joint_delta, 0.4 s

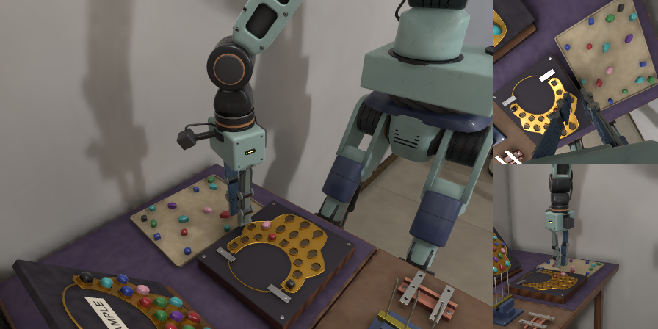R joints -11 54 -33 105 48 36 -35, 496 -120 69, 0 0 -100, -29 -96 0, 24. Torso joints 352. Base. Camera 843 246 494, -60 -59 -54, -69 72 -3

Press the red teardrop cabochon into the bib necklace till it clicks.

R569532495489538495470500 B500500500
